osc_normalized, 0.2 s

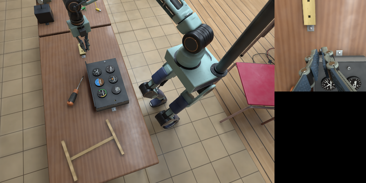R 501 -337 128, 1 -1 -100, -100 -9 -1, 9. Base. Camera 570 371 874, -25 -39 -89, -89 45 6

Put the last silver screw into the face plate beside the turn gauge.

[-0.029, 0.285, 0.000, -0.002, 0.000, 0.222, 1.00, 0.000, 0.000, 0.000]
